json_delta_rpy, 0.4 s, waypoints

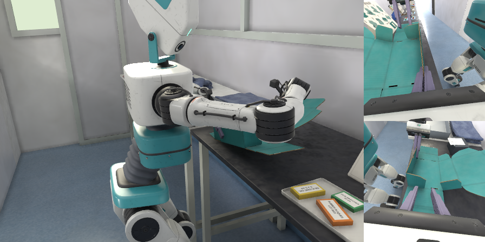R 421 -127 141, -2 62 -78, 100 3 0, 44. L 343 107 61, 3 -84 -54, -100 -4 0, 3. Base. Camera -151 -1085 575, 24 92 -32, 96 -27 -5

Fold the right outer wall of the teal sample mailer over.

{"right": {"position": {"x": 49.8, "y": -80.5, "z": 6.4}, "rotation": {"roll": 4.1, "pitch": 1.3, "yaw": 0.1}, "grip": 0.73}, "left": {"position": {"x": 0.1, "y": -0.3, "z": -0.2}, "rotation": {"roll": -0.5, "pitch": 0.3, "yaw": -0.1}, "grip": 0.00}}
